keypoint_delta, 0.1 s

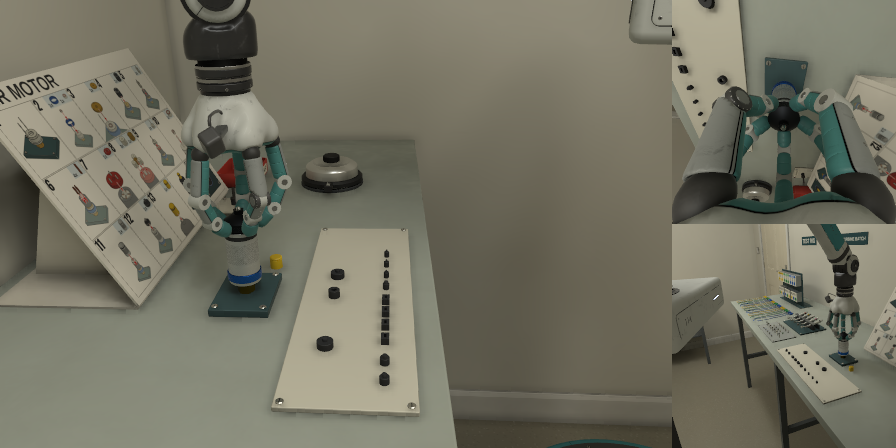R -123 255 627, 0 100 0, -59 0 80, 33, tips 0 -24 146, 23 -7 146, 14 20 146, -14 20 146, -23 -8 146. Camera 1212, -1 39 92, 100 3 0

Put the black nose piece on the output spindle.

R500501500476501506526501496t500511495i486505493m489487492r508486492l516506492
